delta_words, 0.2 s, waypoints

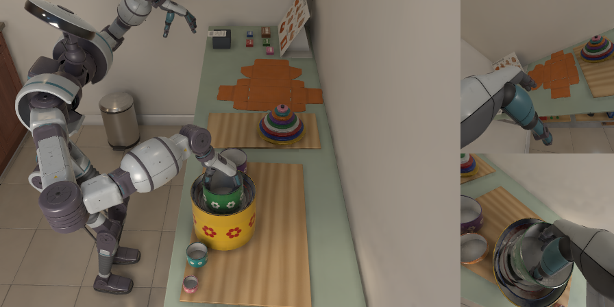R -68 1159 1134, -21 98 -4, 98 21 -1, 77, tips 19 20 157, 30 131 153, 7 104 158. L -269 1003 2048, 0 100 0, -95 0 -33, 119, tips 21 14 152, 30 -130 154, 6 -130 154. Base. Camera 1373, -1 66 75, 100 2 0

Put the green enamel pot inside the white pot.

R left 1 down 24 tipaway 0 open 42t512429476i500500500m496553483 L right 0 cw 1 B500500500
